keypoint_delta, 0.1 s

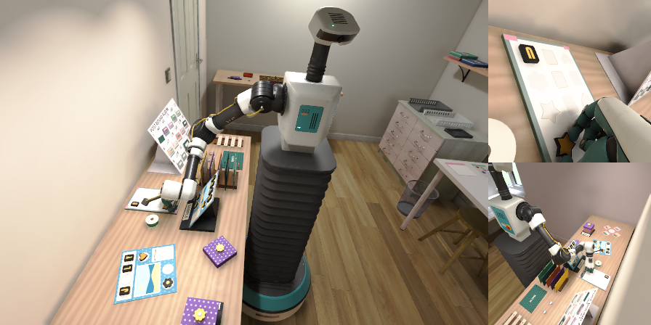R -282 883 823, 9 99 6, -54 0 84, 10, tips 17 27 106, 18 61 108, 7 44 74, -10 40 67, -21 39 60. Base. Camera 888, 5 59 81, 100 -9 0

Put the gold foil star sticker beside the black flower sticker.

R500500499495500509506500492t501510497i501494496m500500498r500500497l500500497 B500500500
